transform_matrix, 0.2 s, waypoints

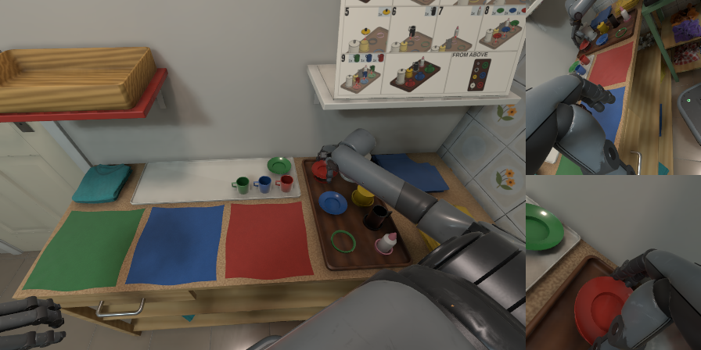R 521 -512 51, -2 6 -100, 92 -40 -4, 88, tips 17 -5 124, 29 101 125, 6 98 125, -14 42 56. L 312 280 238, 0 0 -100, -17 99 0, 96, tips 17 13 122, 29 -106 123, 6 -107 125, -18 -107 121. Base. Head -28 48. Camera 120 -37 660, 59 -31 -74, -47 -88 0
right matrix: 0.398 0.917 -0.021 0.521 0.916 -0.396 0.065 -0.512 0.051 -0.045 -0.998 0.051; gripper: 0.088; thumb: 0.017 -0.005 0.124; index: 0.029 0.101 0.125; middle: 0.006 0.098 0.125; ring: -0.014 0.042 0.056
left matrix: -0.986 -0.168 0.004 0.312 -0.168 0.986 0.001 0.280 -0.004 0.000 -1.000 0.238; gripper: 0.096; thumb: 0.017 0.013 0.122; index: 0.029 -0.106 0.123; middle: 0.006 -0.107 0.125; ring: -0.018 -0.107 0.121
base: 0.000 0.000 0.000
head: -0.490 0.839

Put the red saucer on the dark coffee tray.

right matrix: 0.396 0.918 0.004 0.522 0.913 -0.394 0.111 -0.513 0.103 -0.040 -0.994 0.045; gripper: 0.073; thumb: 0.019 0.005 0.126; index: 0.028 0.093 0.127; middle: 0.006 0.095 0.125; ring: -0.014 0.043 0.056
head: -0.488 0.838
